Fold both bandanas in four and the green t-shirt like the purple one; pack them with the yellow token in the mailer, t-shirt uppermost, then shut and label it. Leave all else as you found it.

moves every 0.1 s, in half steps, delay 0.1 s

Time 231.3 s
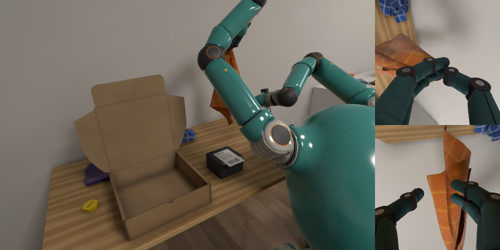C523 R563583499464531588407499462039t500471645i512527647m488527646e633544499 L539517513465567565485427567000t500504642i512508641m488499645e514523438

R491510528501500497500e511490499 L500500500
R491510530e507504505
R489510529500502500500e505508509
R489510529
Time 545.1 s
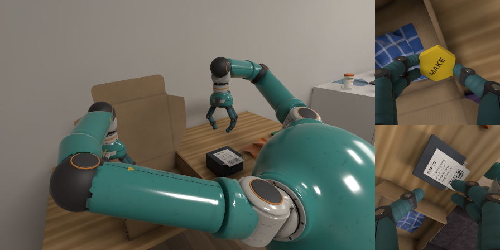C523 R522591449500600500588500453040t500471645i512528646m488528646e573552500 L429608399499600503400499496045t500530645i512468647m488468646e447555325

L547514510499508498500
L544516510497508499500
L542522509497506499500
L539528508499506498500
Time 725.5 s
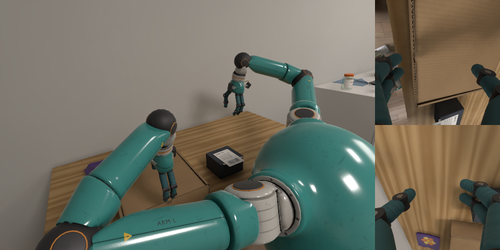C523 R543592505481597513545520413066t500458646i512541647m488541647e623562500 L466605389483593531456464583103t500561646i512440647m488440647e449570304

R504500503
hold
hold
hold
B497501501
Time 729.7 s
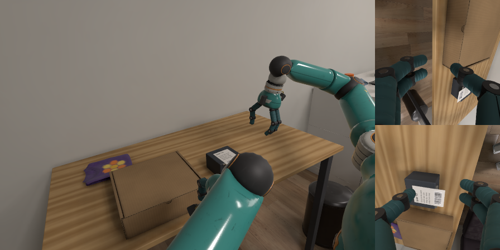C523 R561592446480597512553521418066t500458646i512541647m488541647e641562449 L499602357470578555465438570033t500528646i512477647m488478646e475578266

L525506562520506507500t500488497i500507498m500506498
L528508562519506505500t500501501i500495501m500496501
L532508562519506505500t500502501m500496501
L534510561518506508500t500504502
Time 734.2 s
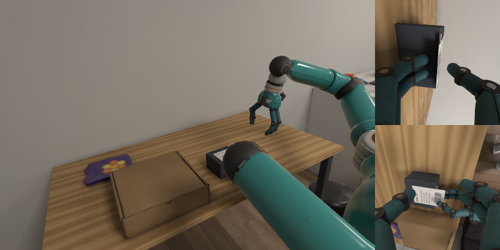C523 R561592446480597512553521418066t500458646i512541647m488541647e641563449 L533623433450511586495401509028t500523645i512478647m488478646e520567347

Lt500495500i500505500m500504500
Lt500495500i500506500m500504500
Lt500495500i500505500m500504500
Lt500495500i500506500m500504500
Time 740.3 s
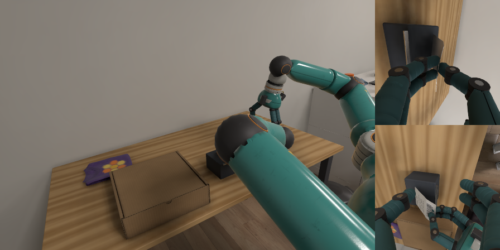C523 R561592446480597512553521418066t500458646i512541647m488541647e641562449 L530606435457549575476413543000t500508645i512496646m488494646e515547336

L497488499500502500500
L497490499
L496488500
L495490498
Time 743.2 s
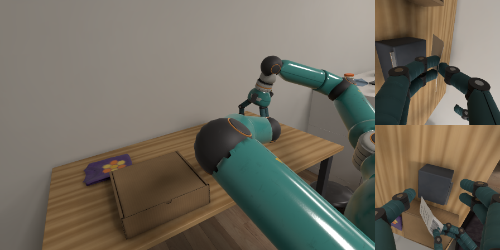C523 R550591455474595514562528426066t500458646i512541647m488541647e635563451 L519596432459550576476413544000t500508645i512496646m488494646e506544327

R448498513509490504500 L465494487
R444498511508492502500 L466496489
R443498509508492502500 L466498489500502500500
R443498504509490504500 L466498489
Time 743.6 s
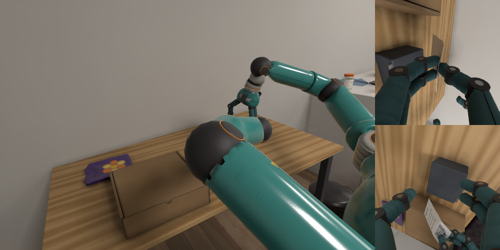C523 R539591458470594517566533433066t500458646i512541647m488541647e626564453 L512595429459550576476413544000t500508645i512496646m488494646e502544322

R442498503509490504500 L465500487
R441498501509490504500 L465500487
R439500497509490504500e452496497 L466500489e486498478
R441500496508492502500 L466500489500502500500e487496477
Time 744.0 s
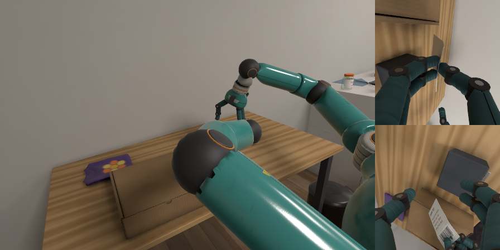C523 R527590459467592521570539440066t500458646i512541647m488541647e615565453 L505594426460550577477413544000t500508645i512496646m488494646e498545317

R444498494508492502500 L467500486
R445500492509490504500 L465500487
R447500491509490504500 L466500489
R449500490506492503500 L466500489
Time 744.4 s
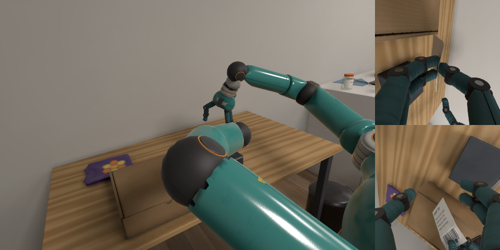C523 R514590458464590524573544447066t500458646i512541647m488541647e604564452 L498594424460550577477413544000t500508645i512496646m488494646e494545312

R449500490505494504500 L465500487500502500500
R449502487503496505500 L464500488
R449504487503496505500 L465500487
R450504489502494503500 L466500489
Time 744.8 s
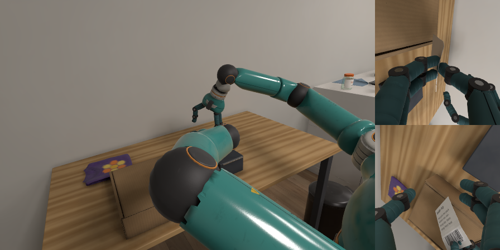C523 R503590455460588525574547453066t500458646i512541647m488541647e595565450 L490594421461550577478413544000t500508645i512496646m488494646e491546308

R449504487502494503500 L466500489500502500500e493498479
R448504485503494505500 L465500487
R448506485503494505500 L465498487
R448506485501496506500 L466500489
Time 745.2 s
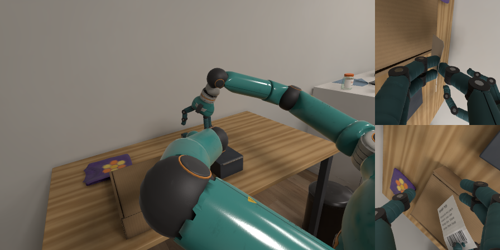C523 R492591453457587525575550457066t500458646i512541647m488541647e586566448 L483594419462550578478413545000t500508645i512496646m488494646e489547303

R448506485503496505500 L466502489
R447508484502494503500e463498479 L466502489500502500500
R447508484502494503500 L466500489
R449508483503496505500 L466502489t500493497i500507497m500507497
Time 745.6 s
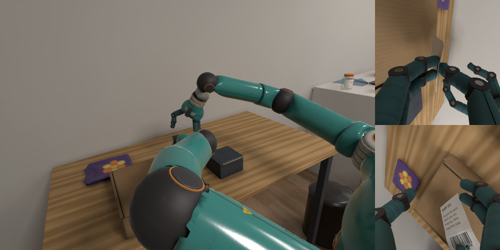C523 R480593449453585524575553460066t500458646i512541647m488541647e578567444 L476595416462550578478413545000t500508645i512496646m488494646e487548299

R449510483503494505500 L465506487
R448510481503494505500 L465508487
R450512480502496503500 L468508488
R449510478503496505500 L469508490500502500500e497500490
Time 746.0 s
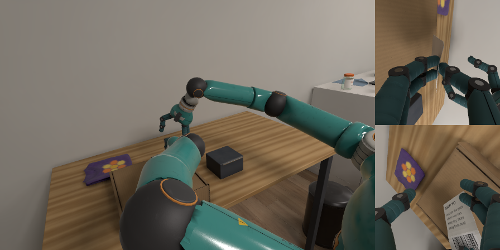C523 R469595446450583524575556464066t500458646i512541647m488541647e570568439 L468596414462550578478413545000t500508645i512496646m488494645e485550296

R454510480503496505500 L472508491
R460508481502496503500 L475506491
R465508483502496503500 L477508492
R469506485502496503500 L480504493
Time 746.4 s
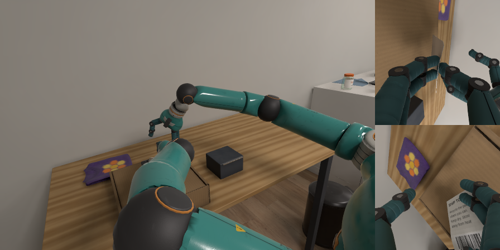C523 R459597441447581524575558467066t500458646i512541647m488541647e562569432 L462597411463550579479413545000t500508645i512496646m488494645e484550293

R475506489 L484504495
R481504490499498503500 L486504496
R486502492 L491504496
R493502495 L495502498
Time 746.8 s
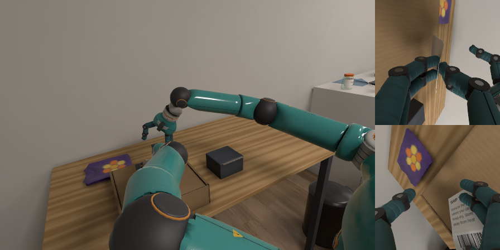C523 R453598439445580523574560469066t500458646i512541647m488541647e558570428 L458598410463550579479413545000t500508645i512496646m488494645e483551292

R496500497
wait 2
R500500500
L500502500
R499502498 L500504500
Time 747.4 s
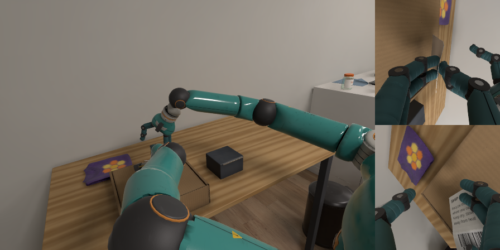C523 R452599438444580523574560469066t500458646i512541647m488541647e557570428 L458599410463550579479413545000t500508645i512496646m488494645e483551292

R496504497500498500500 L500506500
R496504497 L500508500
R496504497 L500510500499502498500
R497504495503500501500 L502512499
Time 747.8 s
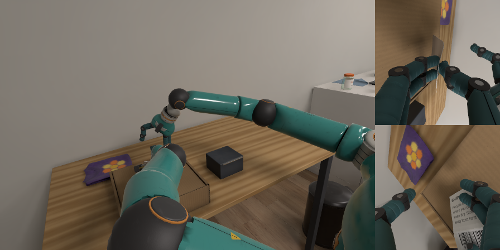C523 R452599438444580522574560470066t500458646i512541647m488541647e557571427 L458600410463550578479413545000t500508645i512496646m488494645e483552292

R496506493 L501514497498500501500
R493506492 L501518497497500499500
R493508492 L501518497497500499500
R494508494 L502516495497500499500
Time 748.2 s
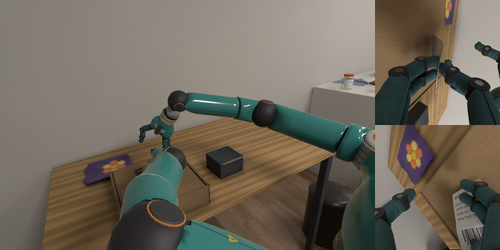C523 R451600436444580523574561471066t500458646i512541647m488541647e556571427 L458603410464551578479414546000t500508645i512496646m488494645e482554292

R494506494 L503514494496500497500
R494506494 L502514492495500498500e504492503
R494506494 L503512494495500498500
R496508493 L503512494494500497500
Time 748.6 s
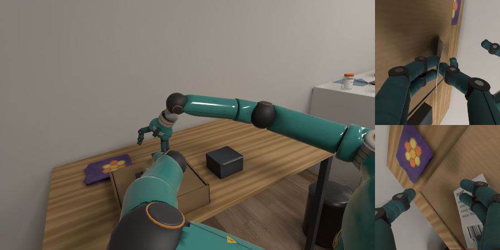C523 R450602435444580523574561471066t500458646i512541647m488541647e555572426 L458606408465554577478416549000t500508645i512496646m488494645e482554292

R495508491 L503512494494500497500
R493508492 L502510495495500498500
R493506492 L502510495495500498500
R494506494 L502508495494500497500
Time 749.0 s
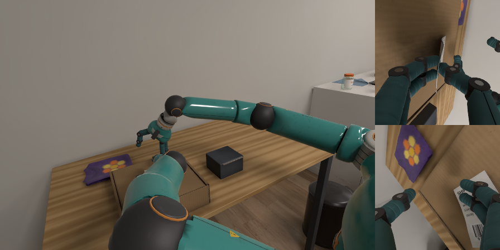C523 R448603433444580523574561471066t500458646i512541647m488541647e554573424 L459609407466557574476418552000t500508645i512496646m488494645e483553293

R494506494 L503508496
R496506493 L503506496496500497500
R496506493 L503508496494500497500
R495508491 L501506497494500497500
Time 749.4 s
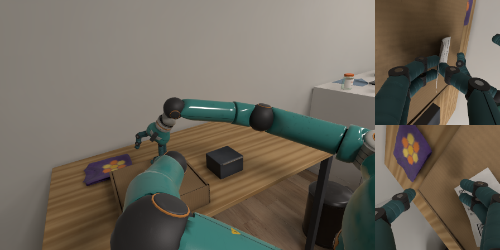C523 R447605432444580523574561471066t500458646i512541647m488541647e553573423 L460611406467561572475420555000t500508645i512496646m488494645e483552293

R494508494 L501508497495500498500
R494506494 L501508497495500498500
R496504493 L502506499495500498500
R498506492 L500506500496500497500
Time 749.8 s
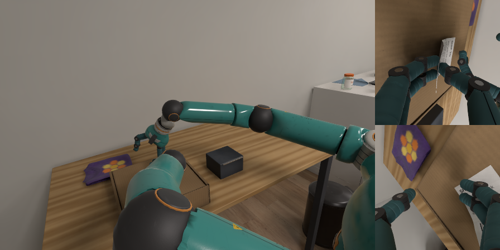C523 R446606430444580523574561471066t500458646i512541647m488541647e552574422 L460612405468564569473423559000t500508645i512496646m488494645e484551294

R498506492 L500506500496500497500
R497504495 L500504500496500497500
L500502500
R499500498
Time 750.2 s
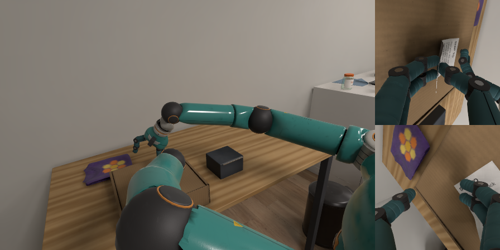C523 R446607429444580523574561471066t500458646i512541647m488541647e551574422 L460614405469567568472426561000t500508645i512496646m488494645e484551295

hold
hold
hold
R501502502
R503504501
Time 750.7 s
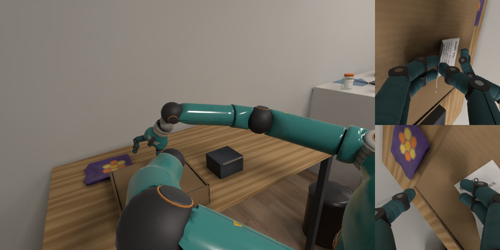C523 R445607429444580523574561471066t500458646i512541647m488541647e551574421 L460614405469567567472426561000t500508645i512496646m488494645e484551295

R505506502
R506508503497500499500
R506508503
R506508503
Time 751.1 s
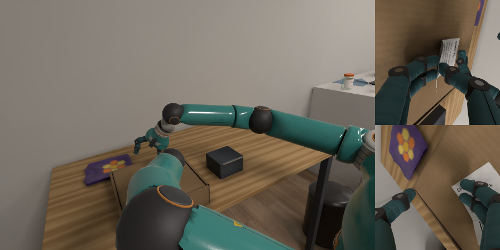C523 R447609429444580522574560470066t500458646i512541647m488541647e552575423 L460614405469567567472426561000t500508645i512496646m488494645e484551295

R506508503
R505508502
R504506500
R503504501
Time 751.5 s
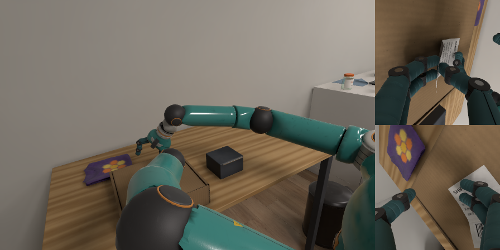C523 R448610429444580522574560470066t500458646i512541647m488541647e553576425 L460614405469567567472426561000t500508645i512496646m488494645e484551295

R501504502
R498504501
R500504500
R500504500
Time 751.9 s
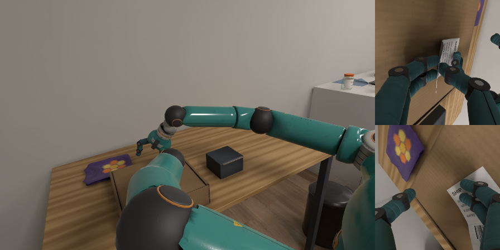C523 R448611430444580522574560470066t500458646i512541647m488541647e554577425 L460614405469567567472426561000t500508645i512496646m488494645e484551295

R500504500
R500506500
hold
R500504500
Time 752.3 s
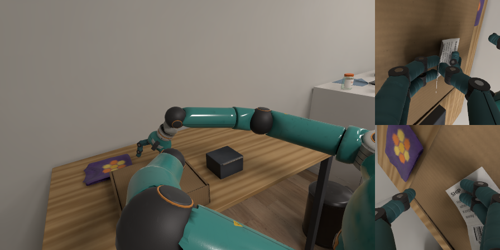C523 R448612430444580522574560470066t500458646i512541647m488541647e554577425 L460614405469567567472426561000t500508645i512496646m488494645e484551295

R500504500
R500506500
R500506500
R500506500
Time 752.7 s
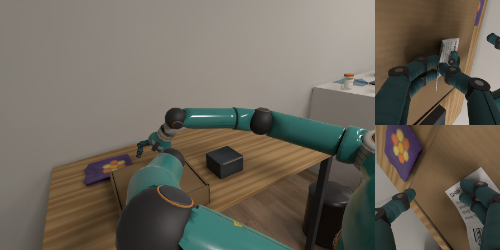C523 R448613429444580522574560470065t500458646i512541647m488541647e554578425 L460614405469567567472426561000t500508645i512495646m488495645e484551295

R498506501
R498508501i500501500
R498510501
R498512501i500502500
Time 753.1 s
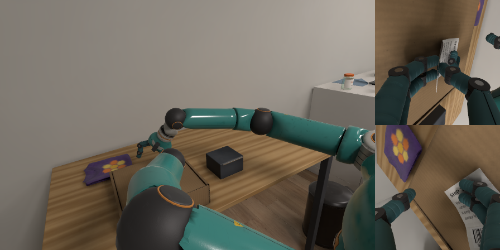C523 R448613429444580522574560470064t500458646i512539646m488540646e554578425 L460614405469567567472426561000t500508645i512495646m488495645e484551295

Rm500502500
R498500501i500503500
Ri500504501
Ri500504501m500503501
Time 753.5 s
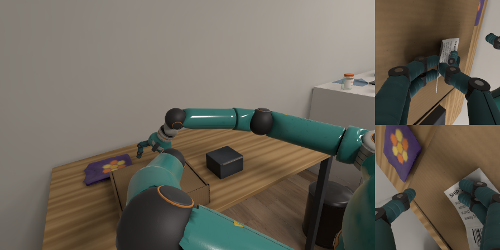C523 R448613430445580522574560470064t500458646i512540646m488540646e554578425 L460614405469567567472426561000t500508645i512495646m488495645e484551295

hold
Ri500503500
hold
Ri500504500m500502500 Lt500495498i500506497m500504498
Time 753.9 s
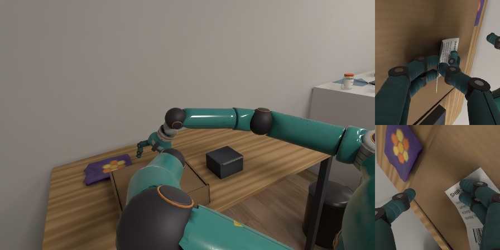C523 R448613430444580522574560470065t500458646i512541647m488541647e554578425 L460614405469567567472426561000t500508645i512495646m488495645e484551295

R498504501 Lt500499499i500502499m500501499
L498498501t500501500i500499500m500499500
L498496501t500502500i500498500m500497500
L500496500t500503500i500497500m500496500
L500496500t500504500i500495500m500495500
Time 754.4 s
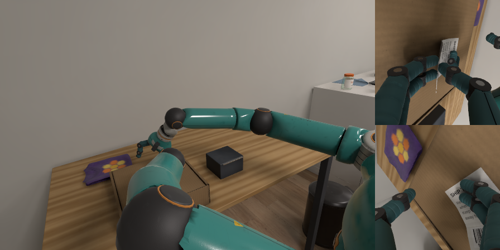C523 R448613430444580522574560470066t500458646i512541646m488541647e554578425 L460613405469567567472426561000t500510645i512494647m488494645e484551295

Lt500506500i500490500m500490501
L501498497t500505500i500491500m500490501
L502498495i500495500m500490501
L502498492i500499500
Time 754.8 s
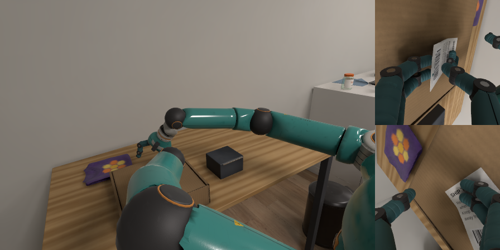C523 R448613430444580522574560470066t500458646i512541646m488541647e553578425 L460613405469567567472426561013t500515645i512485647m488485646e484551295

L506500490t500501500m500495500
L507500487
Ri500502501 L506500485i500502499m500499500
Rm500501500 L505498484m500504500
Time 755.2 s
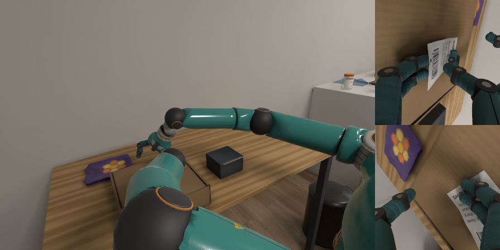C523 R448613429444580522574560470066t500458646i512541646m488541647e553578425 L461613404469567568472426561019t500517645i512484647m488479647e484550294

L506498483m500505500
Rm500501499 L508498482
L508498482
Rm500501500 L508496482m500501500
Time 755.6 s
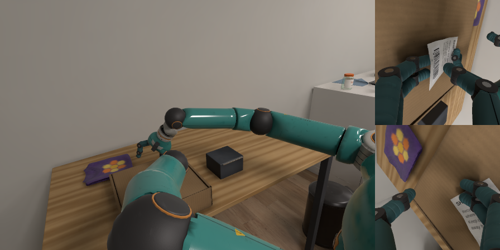C523 R448613429444580522574560470066t500458646i512541647m488541646e553578425 L462612400469567568472426561016t500517645i512485646m488483647e483550290

Rm500500501 L508496482
Ri500503500m500499501 L508496482i500499500
L506496485
Rm500499500 L503496494
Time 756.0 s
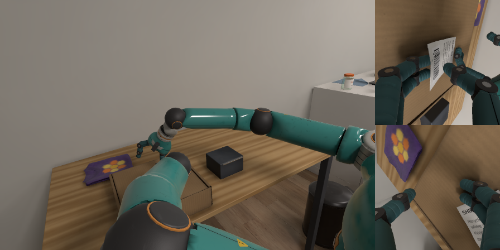C523 R448613429444580522574560470066t500458646i512541647m488542647e553578425 L464611396469567568472426561016t500517645i512485646m488484647e483549286

hold
hold
hold
R501500502i500503500
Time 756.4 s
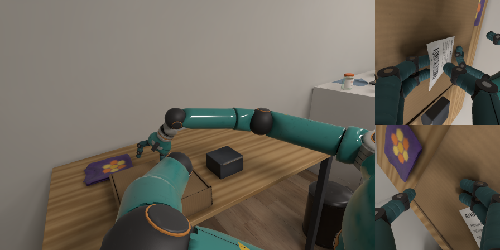C523 R448613429444580522574560470065t500458646i512541647m488541647e553578425 L465611395469567567472426561016t500517645i512484646m488484647e483548285

R500498500499500498500 Li500500501
R501492497498498497500 L498502501497500499500
R502488495499496494500 L498504501496498497500
R502488492499496494500i500499500 L501504502496498497500
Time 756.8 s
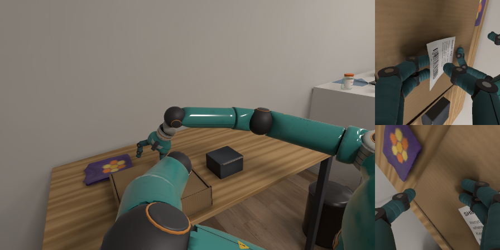C523 R448612429446581521576558470066t500458646i512543647m488541647e553577425 L464611395469568567472427562016t500517645i512484647m488484647e483548286

R500492488498496492500i500498500 L501504502495500498500
R502496487498498492500 L498502501495500498500e505492509
R503498485496498493500 L498504501495500498500i500500499e505492509
R504498482498496492500 L500504500496500497500
